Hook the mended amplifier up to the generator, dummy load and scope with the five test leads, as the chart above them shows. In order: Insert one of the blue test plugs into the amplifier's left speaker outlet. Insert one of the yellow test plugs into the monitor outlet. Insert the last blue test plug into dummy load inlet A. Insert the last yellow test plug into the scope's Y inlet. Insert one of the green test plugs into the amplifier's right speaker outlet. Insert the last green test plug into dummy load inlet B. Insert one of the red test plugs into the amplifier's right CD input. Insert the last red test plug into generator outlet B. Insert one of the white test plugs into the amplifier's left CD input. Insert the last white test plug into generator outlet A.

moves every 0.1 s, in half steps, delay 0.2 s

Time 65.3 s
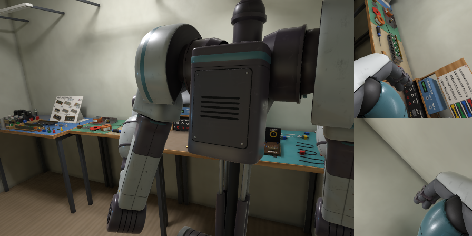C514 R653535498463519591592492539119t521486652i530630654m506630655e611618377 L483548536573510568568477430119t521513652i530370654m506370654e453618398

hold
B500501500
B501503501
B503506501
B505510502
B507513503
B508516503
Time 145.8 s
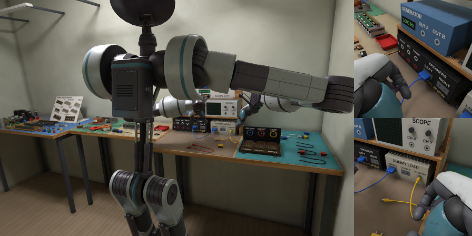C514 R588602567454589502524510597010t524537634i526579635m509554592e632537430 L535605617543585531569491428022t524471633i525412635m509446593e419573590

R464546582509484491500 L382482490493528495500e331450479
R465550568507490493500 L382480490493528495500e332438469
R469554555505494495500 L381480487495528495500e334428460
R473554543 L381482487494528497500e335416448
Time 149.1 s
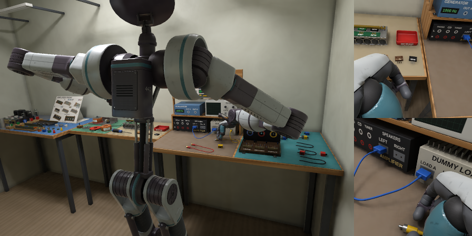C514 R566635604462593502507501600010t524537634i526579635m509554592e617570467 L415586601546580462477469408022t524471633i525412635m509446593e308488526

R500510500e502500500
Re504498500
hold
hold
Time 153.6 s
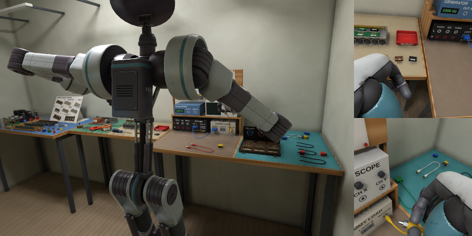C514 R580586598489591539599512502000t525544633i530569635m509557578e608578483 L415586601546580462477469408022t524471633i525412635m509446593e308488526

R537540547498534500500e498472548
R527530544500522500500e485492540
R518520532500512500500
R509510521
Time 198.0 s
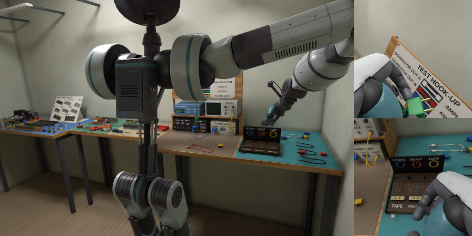C514 R609586513441581508553531579010t524537633i526580635m509554593e626477389 L539513614570550551559500420013t523466633i527419636m509444578e421527605

hold
hold
hold
Lt504472487
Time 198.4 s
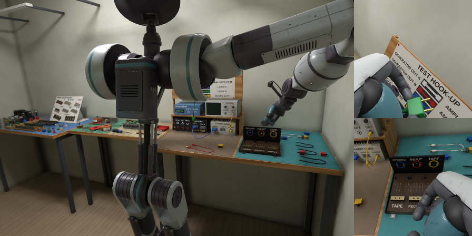C514 R609586513441581508553531579010t524537633i526580635m509554593e626477389 L539513614570550551559500420013t523466633i527419636m509444578e421527605

hold
hold
hold
hold
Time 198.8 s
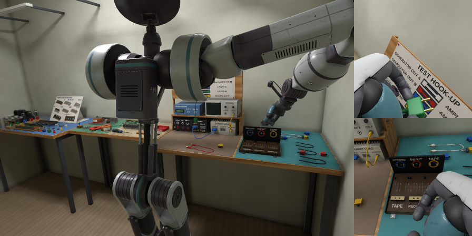C514 R609586513441581508553531579010t524537633i526580635m509554593e626477389 L539513614570550551559500420013t523466633i527419636m509444578e421527605

hold
hold
hold
hold
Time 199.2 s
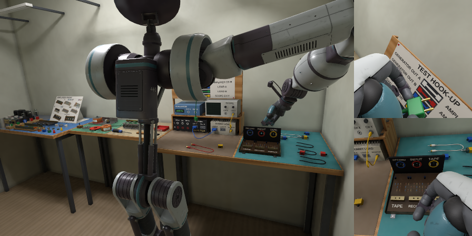C514 R609586513441581508553531579010t524537633i526580635m509554593e626477389 L539513614570550551559500420013t523466633i527419636m509444578e421527605

hold
hold
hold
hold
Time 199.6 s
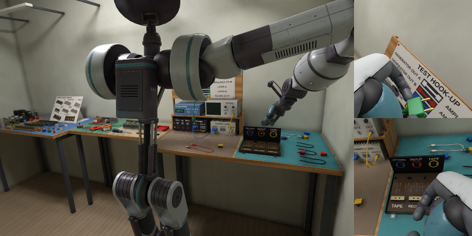C514 R609586513441581508553531579010t524537633i526580635m509554593e626477389 L539513614570550551559500420013t523466633i527419636m509444578e421527605

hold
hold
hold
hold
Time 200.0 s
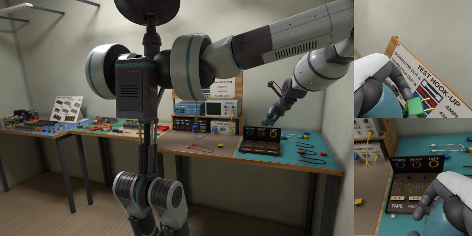C514 R609586513441581508553531579010t524537633i526580635m509554593e626477389 L539513614570550551559500420013t523466633i527419636m509444578e421527605

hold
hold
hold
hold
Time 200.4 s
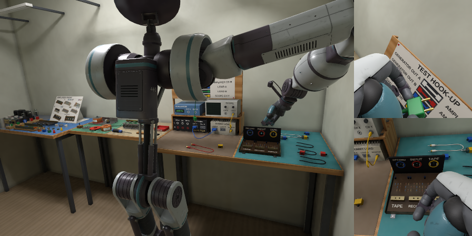C514 R609586513441581508553531579010t524537633i526580635m509554593e626477389 L539513614570550551559500420013t523466633i527419636m509444578e421527605

L504506497t505472487i506529481
L509516493500502500500
L516528488500504500500
L522540483500504500500
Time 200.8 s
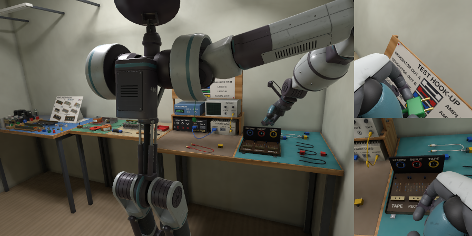C514 R608586513441581508553531579010t524537633i526580635m509554593e626477389 L540514613570550551559499419013t524466634i526420636m509444578e422527604

L531554476500506500500e519526494
L540566469500508500500e523530493
L545576465500510500500e525540491
L545586465500510500500e524548489
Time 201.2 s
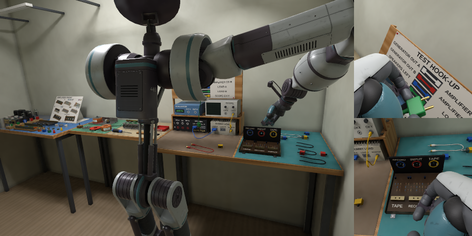C514 R608586513441581508553531579010t524537633i526580635m509554593e626477389 L545524609572550548556500417013t525466634i526420636m509444578e424532604

L542590467500510500500e520548486
L538592472500508500500e514546484
L529596479496506503500e512546483
L518598484493500507500e512544483
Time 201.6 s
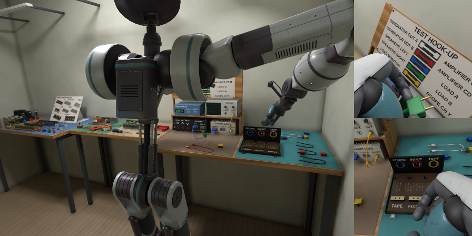C514 R609586513441581508553531579010t524537633i526580635m509554593e626477389 L555542602575551543550500413013t525466634i526420636m509444578e430541601

L505598495489494511500e510542483
L496596503486490512500e508540483
L484596514484484518500e508538485
L473594521481478522500e510534485
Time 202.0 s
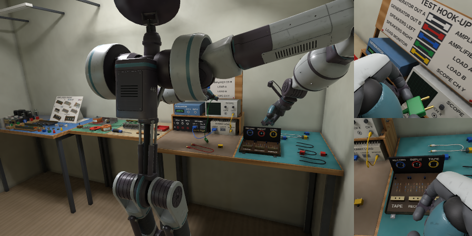C514 R609586513442581508553531579010t524537633i526580635m509554593e626477389 L558564599571557541552498414013t525466634i526420636m509444578e432551598

L466588530479476522500e506530485
L462588534479476524500e502530486
L457584537479476524500e501528488
L455582539479474522500e501522490
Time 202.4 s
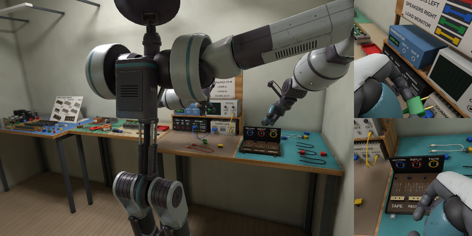C514 R609586513441581508553531579010t524537633i526580635m509554593e626477389 L551585605555572542565495424013t525466634i526420636m509444578e434558594

L457582541479474522500e504500499
L460582544479476522500e511482507
L468576546481476520500e517482506
L476574547482474518500e526496499
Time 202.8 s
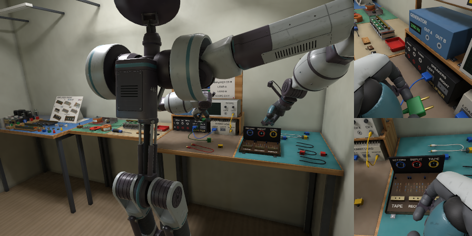C514 R608586513442581508553531579010t524537633i526580635m509554593e626477389 L541603613535586538578496438013t525466634i526420636m509444578e434562592

L486560547482476514500e533504494
L493552543484478512500e533510492
L502540536489482507500e533510490
L505530529494486503500
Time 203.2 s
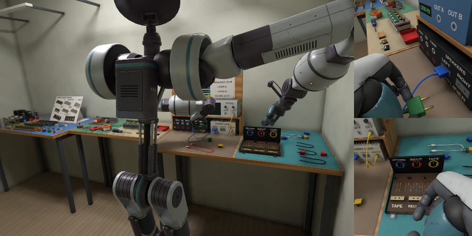C514 R609586513441581508553531579010t524537633i526580635m509554593e626477389 L536618623518594530589498454013t525466634i526420636m509444578e438561592

L506516521496490501500
L504512513498494502500
hold
L502500502500498500500
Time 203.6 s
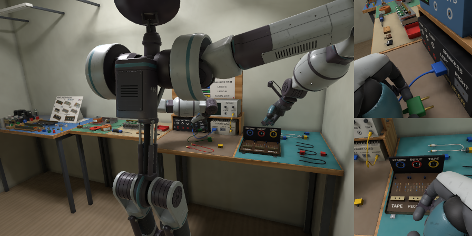C514 R609586513441581508553531579010t524537633i526580635m509554593e626477389 L536624629512596527593498463013t525466634i526420636m509444578e444563591

Lt502472486
hold
hold
hold
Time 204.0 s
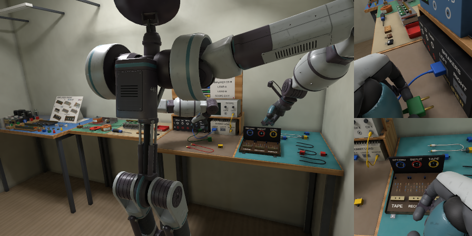C514 R609586513441581508553531579010t524537633i526580635m509554593e626477389 L537625629512596527593498464013t525466634i526420636m509444578e446563590

hold
hold
L501502506500502500500
L504502517
L507500529500504502500
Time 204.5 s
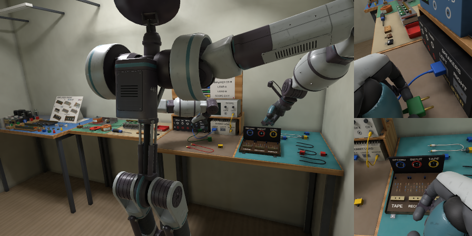C514 R609586513441581508553531579010t524537633i526580635m509554593e626477389 L537625629512596527593498464013t525466634i526420636m509444578e446563590

L511500540502504502500
L513502542502504502500
L512502538e515484506
L511500528502502500500
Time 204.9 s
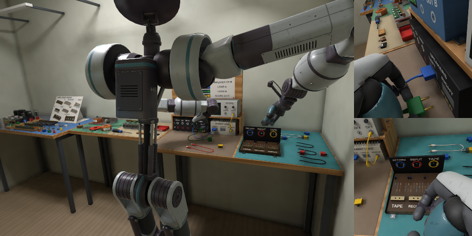C514 R609586513441581508553531579010t524537633i526580635m509554593e626477389 L538625636511596527592500462013t525466634i526420636m509444578e448561591

L508498519
L505498511
L503498508
L501500506
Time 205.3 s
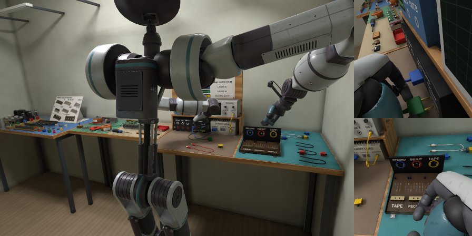C514 R609586513441581508553531579010t524537633i526580635m509554593e626477389 L540625641511596527592501461013t525466634i526420636m509444578e451559591

L501500504
hold
hold
L500500500
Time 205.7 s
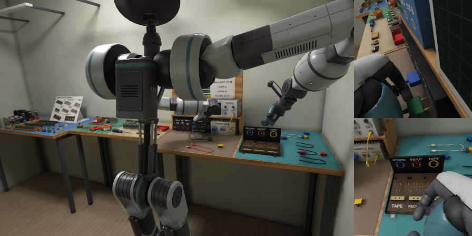C514 R609586513441581508553531579010t524537633i526580635m509554593e626477389 L541625643511596527592501461013t525466634i526420636m509444578e452559591

L502500502
L503500504
L505500509
L505500511
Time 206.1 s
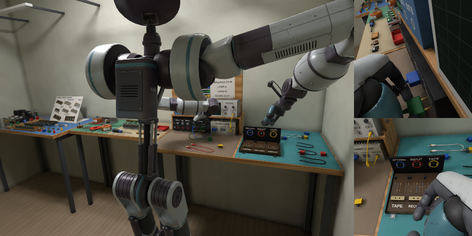C514 R608586513441581508553531579010t524537633i526580635m509554593e626477389 L541625643511596527592501461013t525466634i526420636m509444578e452559591

L506500513
L508500515
L510500519
L509502521t503471485i506528483
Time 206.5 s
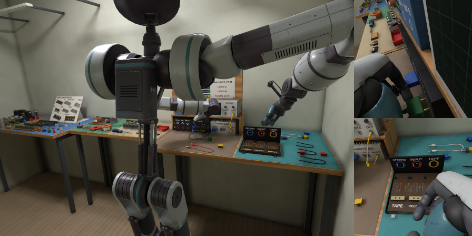C514 R608586513442581508553531579010t524537633i526580635m509554593e626477389 L541625644511595528592501461013t524466634i526420636m509444578e453559591

L500502502
hold
hold
hold
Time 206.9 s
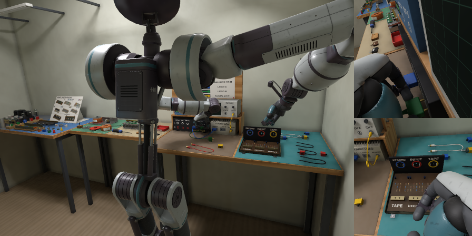C514 R609586513441581508553531579010t524537633i526580635m509554593e626477389 L542625644510595529592502462013t524466634i526420636m509444578e454558591

hold
hold
hold
hold
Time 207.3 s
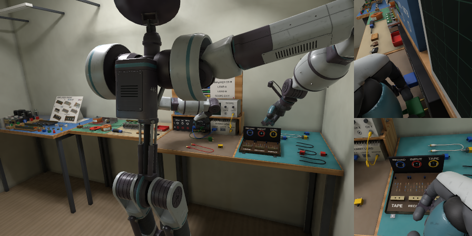C514 R609586513441581508553531579010t524537633i526580635m509554593e626477389 L542625644510595528592502461013t524466634i526420636m509444578e454558591

L498504500t502480491i504519490
L498504498t501495498i501505498
Lt500501500i499500500
Li499499500
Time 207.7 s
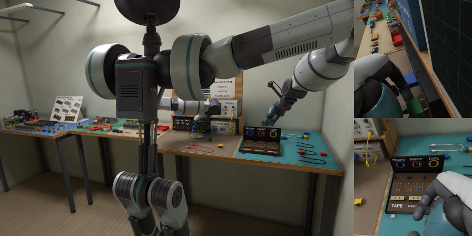C514 R609586513441581508553531579010t524537633i526580635m509554593e626477389 L542625644510595528592502461013t525466634i527420636m509444578e453558591

L498502500498502498500t499501500i499499500
Li500498500
L497500496t499504499i499496500
L493502489i500495500
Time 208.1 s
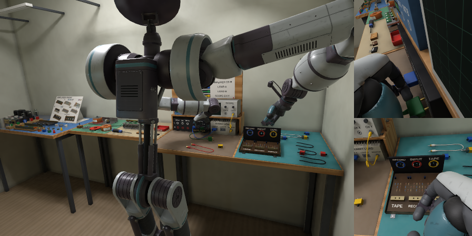C514 R609586513441581508553531579010t524537633i526580635m509554593e626477389 L542625644511595528592501461016t525468635i526419636m509444578e453559591

L490502485t500504499i500496500
L488502482t500500499m500501505
L492506487t500498500m500502509
L495510493t500497500i500500499m500501510
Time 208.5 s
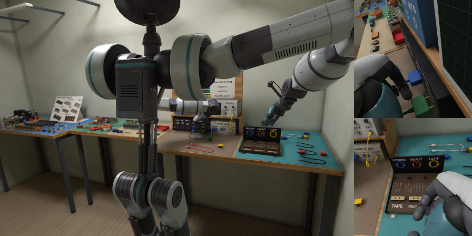C514 R608586513441581508553531579010t524537633i526580635m509554593e626477389 L540625641511595527592501460023t524472634i526414636m509444578e451560591

Li500501499m500500508
Lm500499506
L500500500m500500504
hold
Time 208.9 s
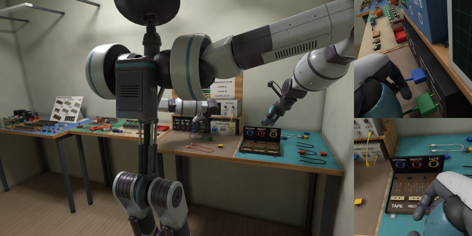C514 R609586513441581508553531579010t524537633i526580635m509554593e626477389 L539626640511595527592500460019t524470633i526414635m509446590e449561591

Lt500499500i500501500m500500501
Lt500496500i500505500
Lt500496500
Lt500496500i500505500
Li501505500
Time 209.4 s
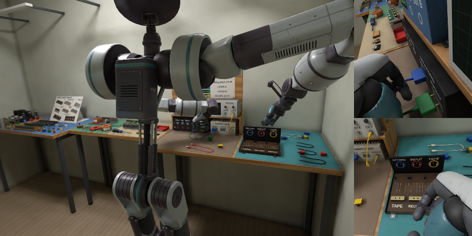C514 R609586513441581508553531579010t524537633i526580635m509554593e626477389 L539626640511596527592500460015t524467633i526417635m509446593e449561591

Lt500498500
L502500502t500498499i501505500
L503500506t500497500i500505501
L505500509t500497500i500505500
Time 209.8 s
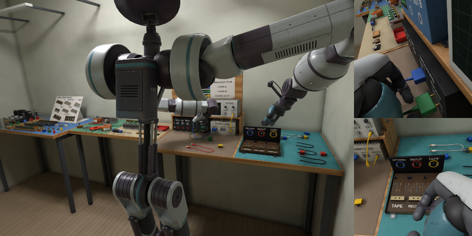C514 R609586513441581508553531579010t524537633i526580635m509554593e626477389 L539626640511596527592500460009t524464634i527423635m509446593e449561591

L505500509t500497500i500505500
L505500511t500496500i500500499
L506500515t500496500
L508500515t501495500
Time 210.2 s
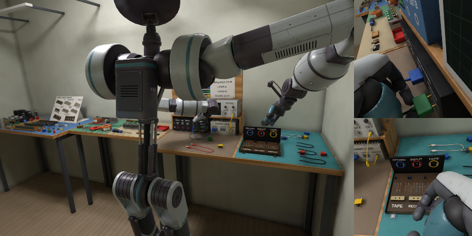C514 R608586513441581508553531579010t524537633i526580635m509554593e626477389 L540627641511596527592500460004t524461633i527426636m509446593e450561591

L508500517t501495500e510488503
L508500519t502496500i500501500
Lt502496500
Lt504498499i501504498
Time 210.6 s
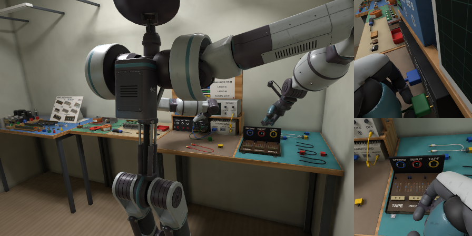C514 R608586513442581508553531579010t524537633i526580635m509554593e626477389 L540626643511595528592500460002t521457633i526422636m509446593e451560591

Lt506491495i502511494m500500497
Lt507485492i504517491m500501496
Lt507483491i504519490
L503500512i503518491m500500496
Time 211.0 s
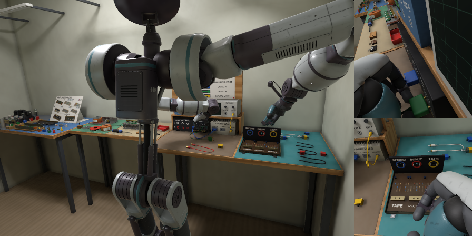C514 R608586513441581508553531579010t524537633i526580635m509554593e626477389 L541626644512595528592500460002t519457633i526422636m509446591e452559591

L506500517t506484492m500500496
L506500519m500500496
L506500517t507484493m500500496
hold
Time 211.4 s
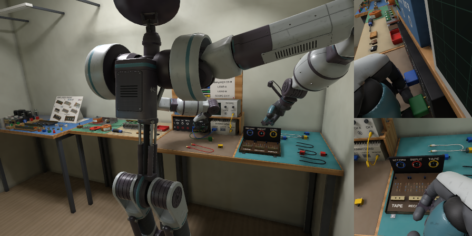C514 R608586513442581508553531579010t524537633i526580635m509554593e626477389 L541626644511595528592501461001t519456632i526423635m509446586e452559591

Lm500500496
hold
L506500517m500499497
L507500521
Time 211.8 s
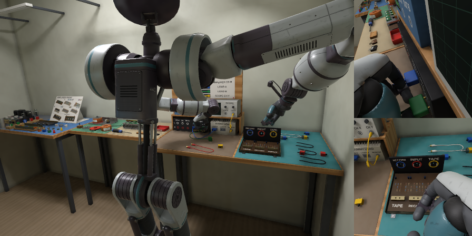C514 R608586513442581508553531579010t524537633i526580635m509554593e626477389 L541626644511595528592500461001t519456632i526423635m509446582e452559591

L509500523
Lm500499499
hold
hold
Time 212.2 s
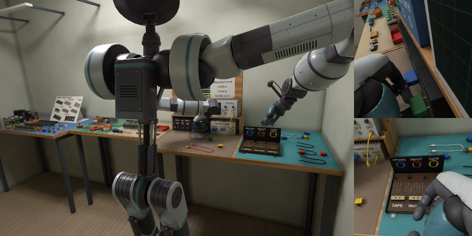C514 R608586512442581508553531579010t524537633i526580635m509554593e626477389 L541626644511595528592500461002t518456632i526423635m509445580e453559591

L509500525
L511500528
L510500531
L510500531
L509500529
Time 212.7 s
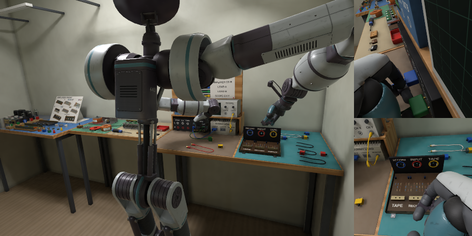C514 R608586512442581508553531579010t524537633i526580635m509554593e626477389 L542626645511595528592500462002t519456632i526423635m509444579e453559590

L505500527
hold
hold
hold
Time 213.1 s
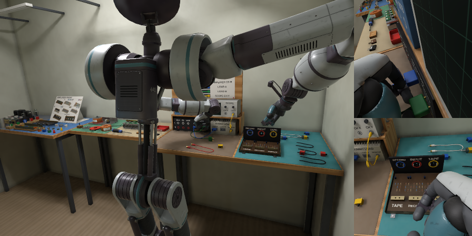C514 R608586513442581508553531579010t524537633i526580635m509554593e626477389 L543626646511595529593500462002t520457632i526423635m509444579e455559590

hold
L500500520
L499500522
L501500524
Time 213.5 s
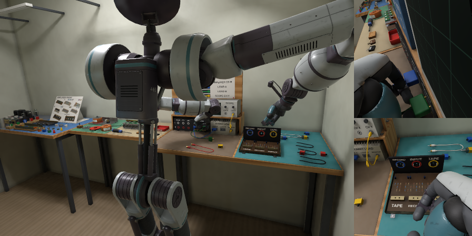C514 R609586513441581508553531579010t524537633i526580635m509554593e626477389 L543626646511595528592501462002t521457632i526424635m509444579e456559590

L503500527
L503500529
hold
hold
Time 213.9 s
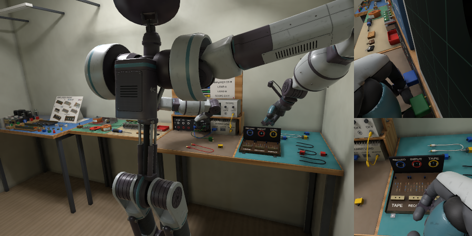C514 R608586512441581508553531579010t524537633i526580635m509554593e626477389 L543626647512595530592501462002t521457633i526424635m509444579e456559590

hold
hold
hold
hold
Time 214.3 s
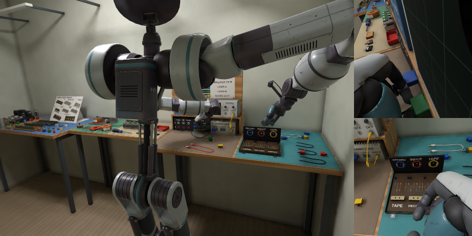C514 R608586513441581508553531579010t524537633i526580635m509554593e626477389 L544626648513594531592500461002t522457633i526424635m509444579e456559590

L498500518
hold
hold
hold
hold
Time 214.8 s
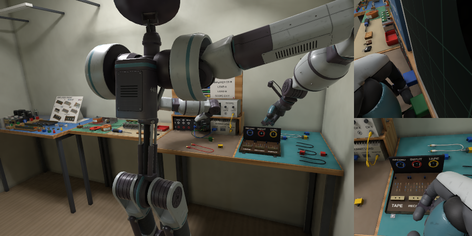C514 R608586513441581508553531579010t524537633i526580635m509554593e626477389 L544626649513594531592501460002t522457633i526424635m509444579e455559590

L498502504492498501500i503516492
L497502494494498499500t503488494i502512494m500501503
L497502492496500500500t502497498i501505498m500500507
L497498492498500500500t501504500i500499500m500501512
L495496493506500497500t499509502i498492503m500501510
